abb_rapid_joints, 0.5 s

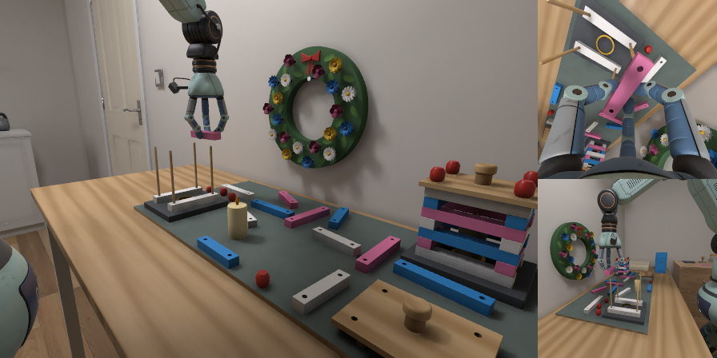R joints -18 23 94 -3 55 17, 480 160 201, 1 0 -100, 100 6 1, 22, tips 0 -23 147, 13 10 145, -14 10 145. Torso joints 268. Base. Camera 53 -525 283, 67 70 -25, 73 -69 1
MoveAbsJ [-18.4,22.6,94.0,-3.3,55.0,16.5], vmax, fine, tool0;
g_MoveTo 22.3;
Set_thumb [0.0,-23.4,146.6];
Set_index [13.4,10.3,144.7];
Set_middle [-13.6,10.3,144.9];
Set_torso [268.4];
Set_base [0.0,0.0,0.0];

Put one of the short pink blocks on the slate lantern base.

MoveAbsJ [-18.9,24.1,91.9,-2.9,55.2,18.7], vmax, fine, tool0;
g_MoveTo 7.3;
Set_thumb [0.0,-15.5,143.9];
Set_index [10.6,5.7,143.0];
Set_middle [-10.6,5.7,143.0];
Set_base [-0.1,-0.2,0.0];
